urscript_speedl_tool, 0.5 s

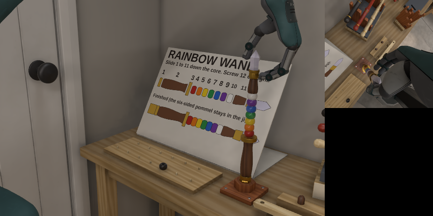R 193 134 710, -44 80 41, 57 60 -56, 39, tips 15 19 124, 24 74 126, 7 74 126. Camera 434, 0 31 95, 100 0 0

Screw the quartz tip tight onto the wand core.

speedl(in_tool([0.007, -0.004, 0.003, 0.00, -1.29, -1.70]), a=5)
rq_move(151)
set_thumb([0.000, 0.000, 0.000])
set_index([0.000, 0.000, 0.000])
set_middle([0.000, 0.000, 0.000])
